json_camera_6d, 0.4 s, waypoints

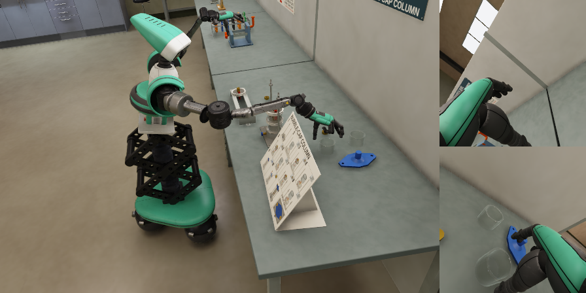R 477 -48 1449, 28 85 44, 92 -11 -36, 95, tips 15 -8 124, 24 101 126, 6 102 125, -10 40 66, -21 39 60. L 96 -738 2023, 52 45 73, -77 61 17, 96, tips 15 12 123, 21 -106 124, 4 -106 125, -13 -107 122, -28 -104 102. Base. Camera 1740, -11 -81 -58
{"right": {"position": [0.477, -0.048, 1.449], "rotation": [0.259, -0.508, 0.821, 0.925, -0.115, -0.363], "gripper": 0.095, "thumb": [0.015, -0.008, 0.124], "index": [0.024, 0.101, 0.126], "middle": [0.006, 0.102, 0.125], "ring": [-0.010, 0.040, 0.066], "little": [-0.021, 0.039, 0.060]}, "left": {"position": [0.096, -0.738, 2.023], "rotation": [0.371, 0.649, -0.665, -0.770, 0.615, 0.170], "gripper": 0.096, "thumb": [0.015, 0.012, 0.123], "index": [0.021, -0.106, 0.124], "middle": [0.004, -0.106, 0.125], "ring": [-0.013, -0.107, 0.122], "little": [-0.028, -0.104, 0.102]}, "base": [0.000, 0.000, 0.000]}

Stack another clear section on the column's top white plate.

{"right": {"position": [0.483, -0.010, 1.479], "rotation": [0.269, -0.499, 0.823, 0.921, -0.117, -0.372], "gripper": 0.085, "thumb": [0.015, -0.004, 0.125], "index": [0.023, 0.101, 0.125], "middle": [0.006, 0.098, 0.125], "ring": [-0.010, 0.040, 0.066], "little": [-0.022, 0.039, 0.059]}, "left": {"position": [0.096, -0.738, 2.023], "rotation": [0.370, 0.649, -0.665, -0.770, 0.614, 0.170], "gripper": 0.096, "thumb": [0.015, 0.012, 0.123], "index": [0.021, -0.106, 0.124], "middle": [0.004, -0.106, 0.125], "ring": [-0.013, -0.107, 0.122], "little": [-0.028, -0.104, 0.102]}, "base": [0.000, 0.000, 0.000]}
